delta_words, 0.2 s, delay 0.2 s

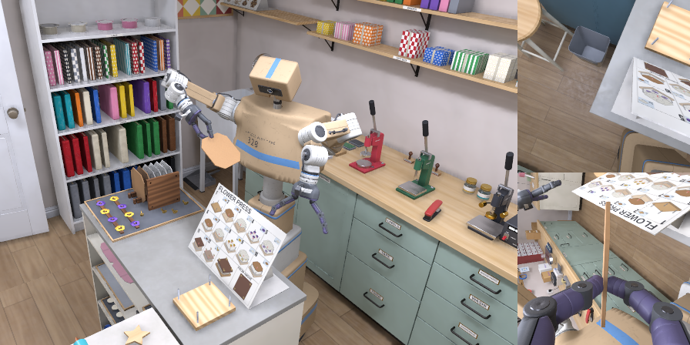R -157 731 1636, 65 57 -49, -46 82 35, 0, tips 0 -6 145, 0 8 146. L 173 846 1214, -17 93 -31, -89 -1 46, 126, tips 0 96 131, 0 -96 133. Base. Camera 2031, 3 48 88, 100 -5 0

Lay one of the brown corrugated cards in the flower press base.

R near 1 tipaway 0t500515492i500478488 L down 1 near 1 tipaway 0t500500500i500500500 B517529379
